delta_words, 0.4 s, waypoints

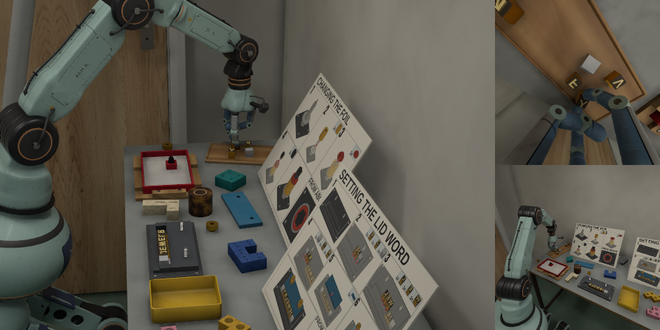R -12 870 2037, 0 100 1, -96 0 -27, 28, tips 0 29 102, 17 9 148, -16 8 147. Base. Camera 901, 1 42 91, 100 -1 0

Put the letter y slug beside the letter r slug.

R right 0 close 18t500500499i486495494m511497496 B500500500
